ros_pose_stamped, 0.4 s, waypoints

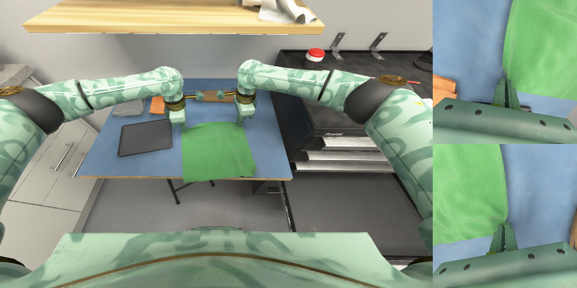R 555 -96 834, -5 3 -100, 99 15 -5, 4. L 525 130 833, -4 -4 -100, -99 -14 5, 4. Base. Head 0 58. Camera 158 0 1301, 53 0 -85, 0 -100 0
right_pose: {position: {x: 0.5554, y: -0.0964, z: 0.8336}, orientation: {x: -0.650, y: -0.759, z: 0.007, w: 0.029}}
right_gripper: {position: 0.0039}
left_pose: {position: {x: 0.5246, y: 0.1302, z: 0.8334}, orientation: {x: 0.755, y: -0.655, z: -0.003, w: 0.030}}
left_gripper: {position: 0.0039}
base: {forward: 0.0000, left: 0.0000, turn_left: 0.000}
head: {pan: -0.001, tilt: 1.013}

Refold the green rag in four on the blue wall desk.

right_pose: {position: {x: 0.5554, y: -0.0966, z: 0.8370}, orientation: {x: -0.650, y: -0.760, z: -0.014, w: 0.018}}
right_gripper: {position: 0.0058}
left_pose: {position: {x: 0.5245, y: 0.1303, z: 0.8358}, orientation: {x: 0.758, y: -0.652, z: 0.016, w: 0.019}}
left_gripper: {position: 0.0059}
base: {forward: 0.0001, left: -0.0002, turn_left: 0.000}
